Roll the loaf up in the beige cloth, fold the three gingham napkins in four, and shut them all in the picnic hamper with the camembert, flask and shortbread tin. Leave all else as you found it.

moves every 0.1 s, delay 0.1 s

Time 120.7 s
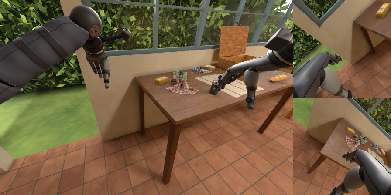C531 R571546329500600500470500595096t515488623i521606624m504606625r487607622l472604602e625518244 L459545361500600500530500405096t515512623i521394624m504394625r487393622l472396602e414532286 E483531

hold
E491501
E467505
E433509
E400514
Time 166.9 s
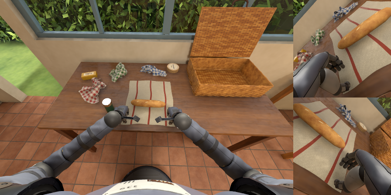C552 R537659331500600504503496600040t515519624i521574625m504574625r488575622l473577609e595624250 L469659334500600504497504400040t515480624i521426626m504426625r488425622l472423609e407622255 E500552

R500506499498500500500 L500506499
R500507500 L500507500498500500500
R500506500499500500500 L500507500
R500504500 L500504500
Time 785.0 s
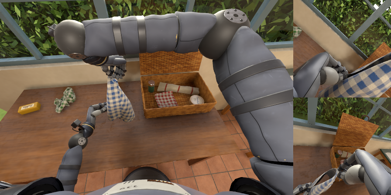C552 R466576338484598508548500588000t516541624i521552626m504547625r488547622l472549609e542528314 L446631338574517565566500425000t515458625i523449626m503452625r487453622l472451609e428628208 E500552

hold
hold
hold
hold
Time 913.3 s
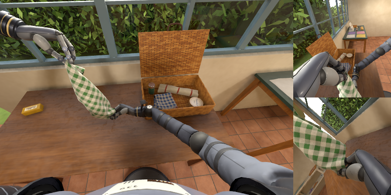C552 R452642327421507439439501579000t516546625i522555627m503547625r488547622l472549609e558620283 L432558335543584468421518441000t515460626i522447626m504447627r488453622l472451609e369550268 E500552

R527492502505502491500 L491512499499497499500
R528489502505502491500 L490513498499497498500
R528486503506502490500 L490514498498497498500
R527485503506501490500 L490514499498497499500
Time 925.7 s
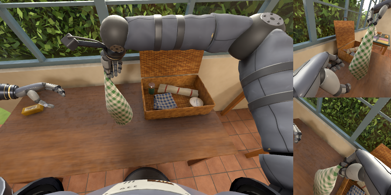C552 R463576338483598493463500593000t517547625i523557627m504545625r488547622l472549609e562530316 L395606328568570477453518414050t515486625i521421625m504421625r487420622l472419609e363556246 E500552

hold
hold
hold
hold
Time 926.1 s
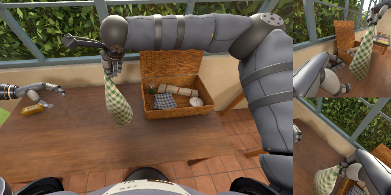C552 R463576338483598493463500593000t517547625i523557627m504545625r488547622l472549609e562530316 L395606328568570477453518414050t515486625i521421625m504421625r487420622l472419609e363556246 E500552

hold
hold
hold
hold
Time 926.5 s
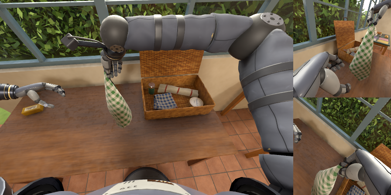C552 R463576338483598493463500593000t517547625i523557627m504545625r488547622l472549609e562530316 L395606328568570477453518414050t515486625i521421625m504421625r487420622l472419609e363556246 E500552

hold
hold
hold
hold
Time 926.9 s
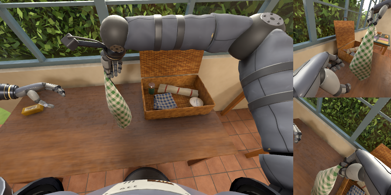C552 R463576338483598493463500593000t517547625i523557627m504545625r488547622l472549609e562530316 L395606328568570477453518414050t515486625i521421625m504421625r487420622l472419609e363556246 E500552

hold
hold
hold
hold
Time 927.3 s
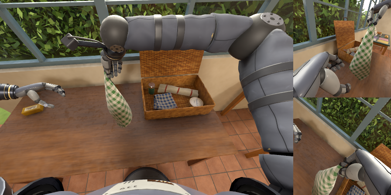C552 R463576338483598493463500593000t517547625i523557627m504545625r488547622l472549609e562530316 L395606328568570477453518414050t515486625i521421625m504421625r487420622l472419609e363556246 E500552

hold
hold
hold
hold
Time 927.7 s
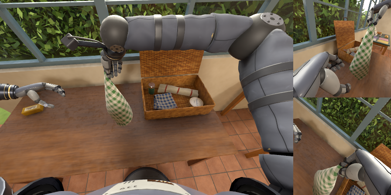C552 R463576338483598493463500593000t517547625i523557627m504545625r488547622l472549609e562530316 L395606328568570477453518414050t515486625i521421625m504421625r487420622l472419609e363556246 E500552

hold
hold
L502500501
L505500502500501500500
L508500504499503500500
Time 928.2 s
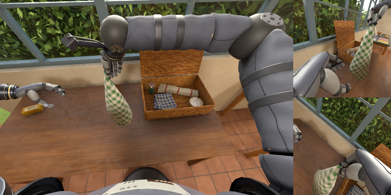C552 R463576338483598493463500593000t517547625i523557627m504545625r488547622l472549609e562530316 L396606329568570477453518414050t515486625i521421625m504421625r487420622l472419609e363556246 E500552

L512499505499504499500
L516499507500504499500
L520499509500505499500
L523499510499505499500e504512514
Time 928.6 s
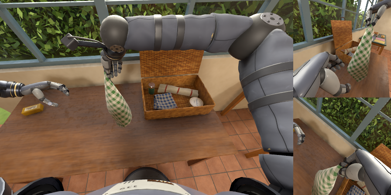C552 R463576338483598493463500593000t517547625i523557627m504546625r488547622l472549609e562530316 L399606330568569474449517415050t515486625i521421625m504421625r487420622l472419609e364558250 E500552

L525500509499506499500e505517514
L527501509499506498500e506519514
L528501509499505497500e507521515
L529502508499505496500e509524513
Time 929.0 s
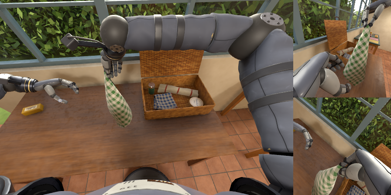C552 R463576338483598493463500593000t517547625i523557627m504546625r488547622l472549609e562530316 L411606334566567467442518420050t515486625i521421625m504421625r487420622l472419609e366564256 E500552

L528502507499504496500e510527512
L526503507499502495500e511529509
L524503505498501495500e513532506
R500499500 L520504504498500494500e515534503
